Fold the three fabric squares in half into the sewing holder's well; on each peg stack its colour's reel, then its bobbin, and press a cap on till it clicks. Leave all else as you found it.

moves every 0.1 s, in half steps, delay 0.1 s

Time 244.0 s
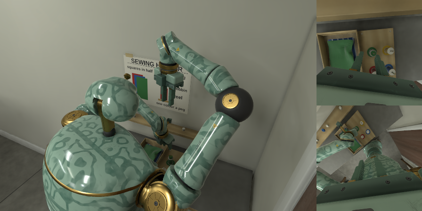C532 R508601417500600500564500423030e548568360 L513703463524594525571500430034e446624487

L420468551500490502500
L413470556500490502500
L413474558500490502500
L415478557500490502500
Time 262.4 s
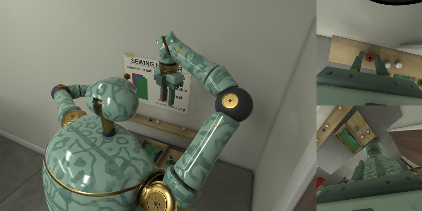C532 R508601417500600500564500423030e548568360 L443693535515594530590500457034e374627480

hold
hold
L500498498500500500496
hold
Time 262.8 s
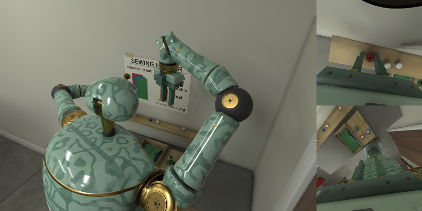C532 R508601417500600500564500423030e548568360 L443693535515594530590500457030e374627480

L500498500500500500496
hold
L500500498500500500496
hold
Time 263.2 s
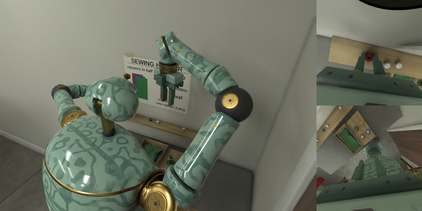C532 R508601417500600500564500423030e548568360 L443693535515594530590500457021e374626480

L498500498500500500496
hold
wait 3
L500490500
L498482498
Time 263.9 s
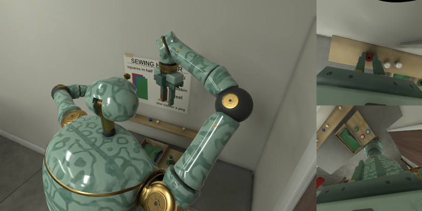C532 R508601417500600500564500423030e548568360 L443693535515594530590500457020e374627480

L497478491
L495480483
L494484463
L494488442
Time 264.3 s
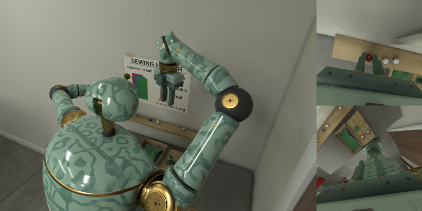C532 R508601417500600500564500423030e548568360 L442688532515594531590500457020e372626479

L507492432500502500500
L528498430500506500500
L554504430500510500500
L573508429500514500500
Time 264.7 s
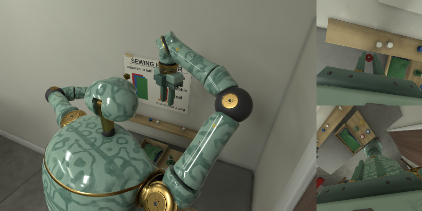C532 R507601416500600500564500423030e548568360 L445687518516594531589500454020e368627476

L579510428498516500500
L579510428498516500500e559486536
L575510429500514500500e565486535
L569510428500512498500e568488532
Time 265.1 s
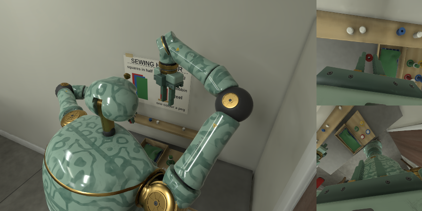C532 R508601417500600500564500423030e548568360 L462690502518594529583501445020e378625483

L565514426498512498500e572490528
L565514426498512500500
L565514426500512500500
L564516424500510498500
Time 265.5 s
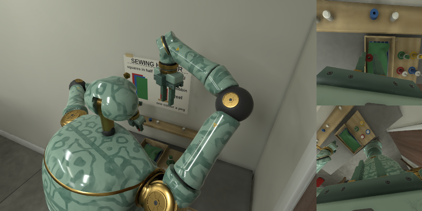C532 R508601417500600500564500423030e548568360 L476693487521594527578501438020e394623489

L564518424500510498500
L561520425500510500500
L560522423498510500500e599504504
L558522423498510498500e598508496
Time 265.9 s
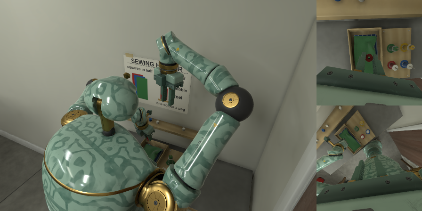C532 R508601417500600500564500423030e548568360 L489697470522594525574501432020e415624493

L555522424500512500500e597512490
L553524424500512500500e596518482
L549530423500512498500e589520478
L543532426500510498500e582526473
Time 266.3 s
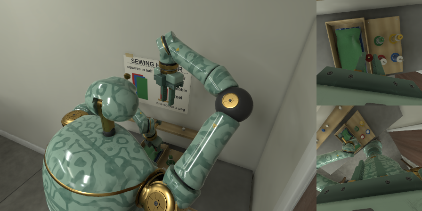C532 R508601417500600500564500423030e548568360 L501703454524594523568501427020e437626490

L533530437500508500500
L524526451498508500500
L516522464
L511516473500504498500
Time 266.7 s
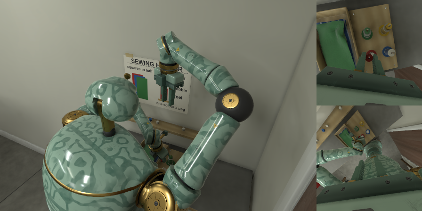C532 R508601417500600500564500423030e548568360 L507709441526594522563500423020e452632485

L507510481
L505506485500502500500
L503504492
hold
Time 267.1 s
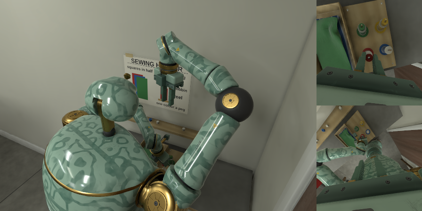C532 R508601417500600500564500423030e548568360 L509711437527594521562500422020e456634482

hold
hold
L498504500
L500510500
L500516500498500500500
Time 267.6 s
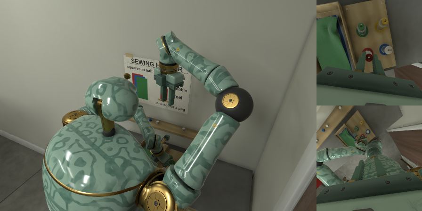C532 R508601417500600500564500423030e548568360 L509712437527594521562500422020e456635482

L500518500
L500514500
L500508500
L498506500
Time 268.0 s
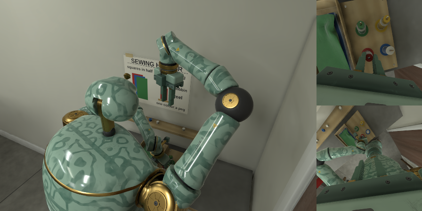C532 R508601417500600500564500423030e548568360 L509716438527594520562499422020e455638482

L498506500
L500506500
L500506498
L500504498
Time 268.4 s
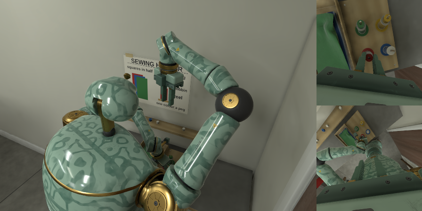C532 R508601417500600500564500423030e548568360 L509717438527594520562499422020e455639482

L500502500
L498502500
hold
hold
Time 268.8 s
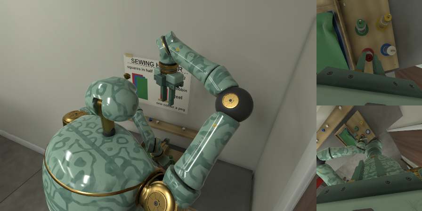C532 R508601417500600500564500423030e548568360 L509718437527594520562499422020e455639482

L500498500
hold
L500500500
L500504500
L500508500
L498510498
L498510498
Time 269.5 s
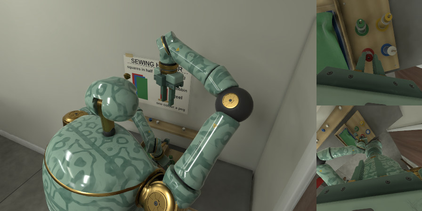C532 R508601417500600500564500423030e548568360 L509719438527594521562499422020e455640482

L498508498
L500506500
L500506500
L500506500
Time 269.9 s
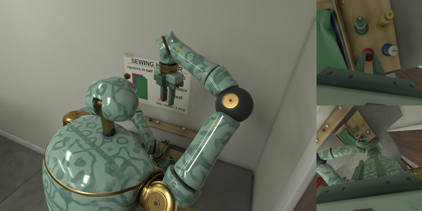C532 R508601417500600500564500423030e548568360 L509721437527594520562499422020e455642481

hold
hold
hold
L498500500500500500514
hold
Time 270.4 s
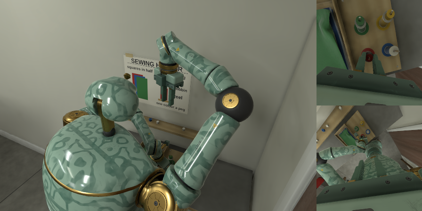C532 R508601417500600500564500423030e548568360 L509722437527594520562499422020e455642481

hold
hold
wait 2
L500492498
L500482498
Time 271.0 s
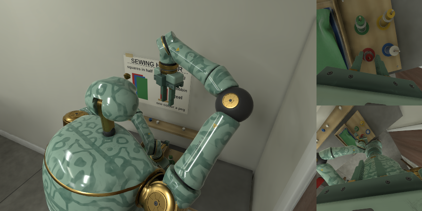C532 R508601417500600500564500423030e548568360 L509722438527594520562499422034e455642481

L500474500
L500466500
L498456498
L498446500
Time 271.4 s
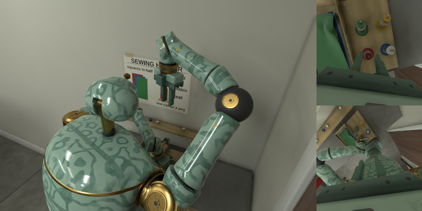C532 R508601417500600500564500423030e548568360 L509715437527594520562499422034e455639482

L492438513500496500500
L481432531500490500500
L468434556502484500500
L461442573502480500500
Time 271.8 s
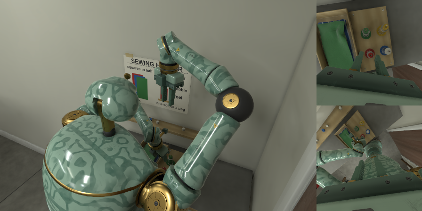C532 R508601417500600500564500423030e548568360 L506702442526594522566499425034e452629485

L460450580500480502500
L462458583500480502500
L464464583500482500500
L466468581502482500500
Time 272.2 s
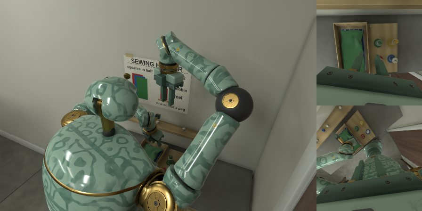C532 R508601417500600500564500423030e548568360 L498692459522594525576500435034e435620490

L468472584502484502500
L471476588500484502500
L472478593500484500500
L475480591502484500500
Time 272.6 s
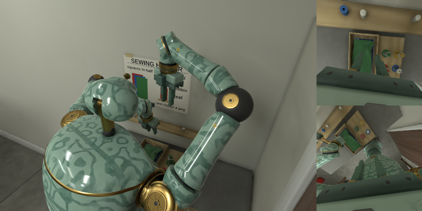C532 R508601417500600500564500423030e548568360 L492686478519594527583500444034e419617492

L479484590502486500500
L483490586502488500500
L488498581502490500500
L493506568500492500500
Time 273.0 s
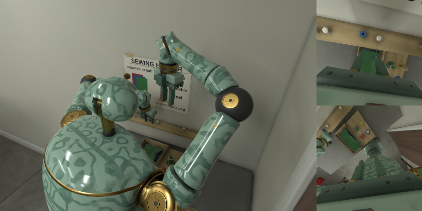C532 R508601417500600500564500423030e548568360 L488683497516594530588500452034e409618492

L497512554500494500500
L499514540
L501512529502498500500
L500510522502498500500
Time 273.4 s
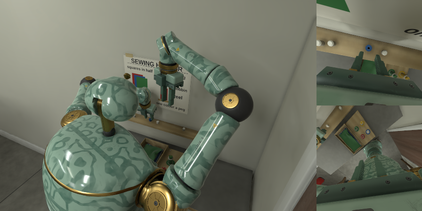C532 R508601417500600500564500423030e548568360 L488686508515594530590500456034e408621492

L501508516
L500506510
L501502504
hold
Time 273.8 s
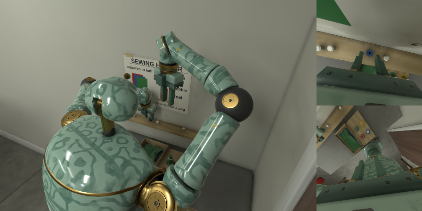C532 R508601417500600500564500423030e548568360 L488688511515594531590500456034e408622492

hold
hold
L500502500
L500506500
L502510500
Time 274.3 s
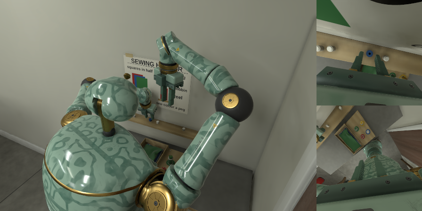C532 R508601417500600500564500423030e548568360 L488688511515594531590500456034e409622492

L502512502
L502514502
L502514502
L502512502
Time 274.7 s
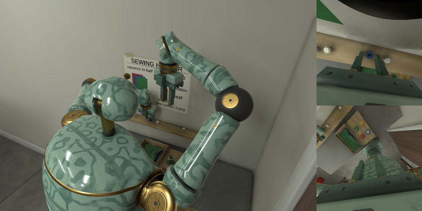C532 R508601417500600500564500423030e548568360 L489691512515594531590500456034e409623492

L502508502
hold
L500500500
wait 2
L500500500500500500496
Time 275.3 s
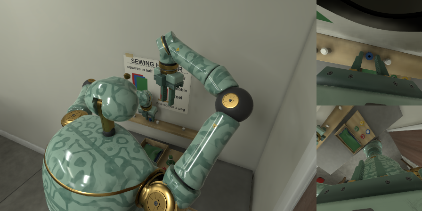C532 R508601417500600500564500423030e548568360 L489693513515594531590500456034e410624492

hold
L498498500500500500496
hold
L500498498500500500496
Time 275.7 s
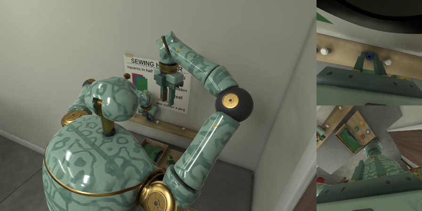C532 R508601417500600500564500423030e548568360 L489693513515594531590500456026e410624492

hold
L500500500500500500496
hold
L498500500500500500496
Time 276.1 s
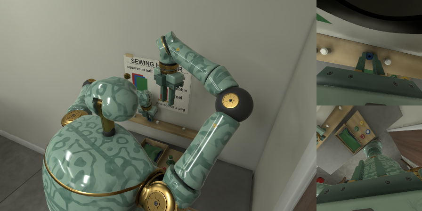C532 R508601417500600500564500423030e548568360 L489693513515594531590500456020e410624492

hold
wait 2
L498490498
L499482496
L497478491
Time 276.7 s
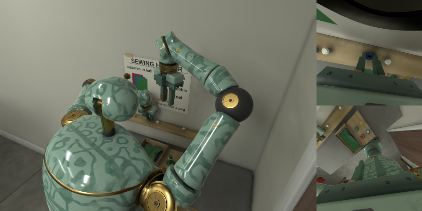C532 R508601417500600500564500423030e548568360 L489692512515594531590500456020e410624492

L494480485
L490484464
L489488445e488482498
L498492431500502500500
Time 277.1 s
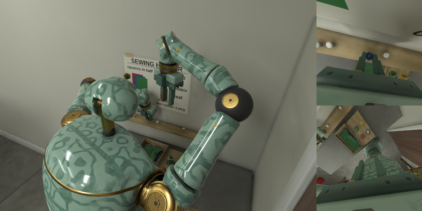C532 R508601417500600500564500423030e548568360 L487688507515594531590500456020e408622492

L515498421500506500500
L542506420500514500500
L564512420498520500500
L569514418498520500500
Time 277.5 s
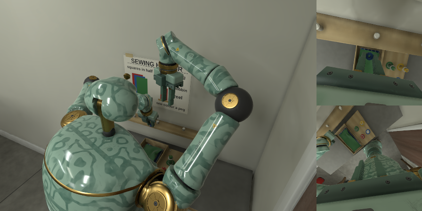C532 R507601417500600500564500423030e548568360 L493688491517594530587500450020e413620492

L562516419500518500500
L556516418500516500500
L552518418500514500500
L550520417498514498500
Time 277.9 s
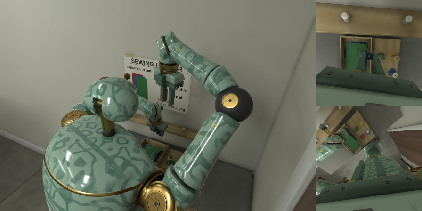C532 R508601417500600500564500423030e548568360 L506692473520594528580501439020e430620491

L550522417498514498500
L549526415500514500500
L547526417500514500500
L540528418500514500500
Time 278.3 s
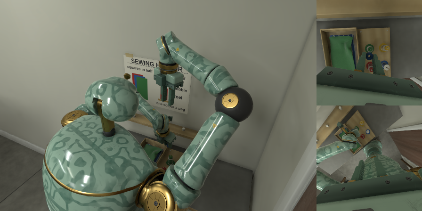C532 R508601417500600500564500423030e548568360 L516697455523594525573501432020e448623486

L536530419500514498500
L531534424498512498500
L525534433498510500500
L517530446500510500500
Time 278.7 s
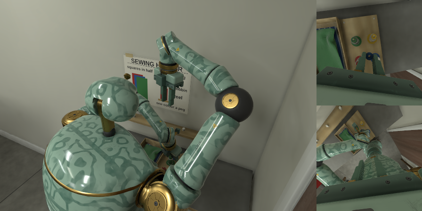C532 R508601417500600500564500423030e548568360 L524704438525594523567500425020e462628478

L511524457500508498500
L507520469
L506516477500502500500
L503510484500504500500
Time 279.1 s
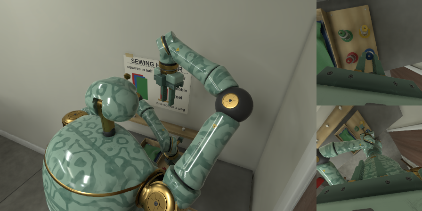C532 R508601417500600500564500423030e548568360 L526710430526594522563500423020e469633473

L502506488
L501504494
hold
hold
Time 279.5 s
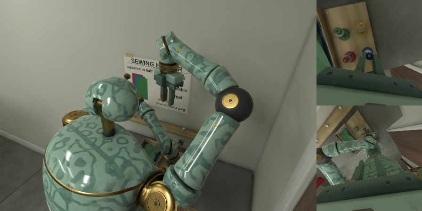C532 R508601417500600500564500423030e548568360 L527711428527594521562500421020e471635471

hold
L498504500
L498512500
L498516498
L498516498
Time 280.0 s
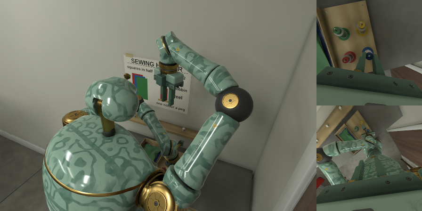C532 R508601417500600500564500423030e548568360 L526713428527594521562500422020e471636471

L498510500
L498506500
L498504500
L500504500
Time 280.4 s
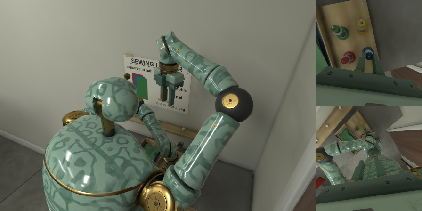C532 R508601417500600500564500423030e548568360 L526715428527594521562500422020e471637471

L500506500
L500506498
L500506498
L500506500500500500506
